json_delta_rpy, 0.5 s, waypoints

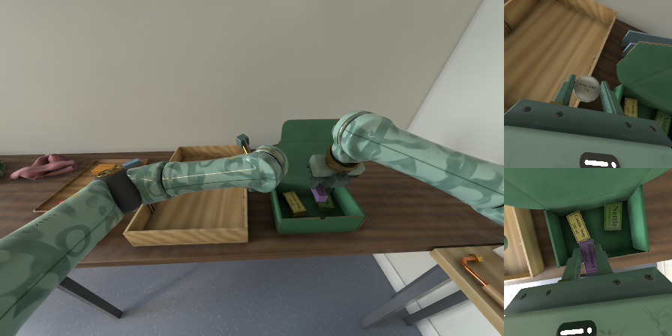R 588 -125 182, 38 7 -92, 21 -98 1, 25. L 608 90 166, 66 30 -68, 41 -91 -1, 46. Base. Head 8 37. Camera 206 13 505, 79 12 -60, 15 -99 0

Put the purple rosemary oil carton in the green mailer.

{"right": {"position": {"x": 70.6, "y": -8.2, "z": -89.0}, "rotation": {"roll": 0.0, "pitch": 0.3, "yaw": -0.5}, "grip": 0.21}, "left": {"position": {"x": 0.6, "y": -0.4, "z": -0.6}, "grip": 0.39}, "base": {"forward": -0.1, "left": -0.1, "turn_left": 0.0}}
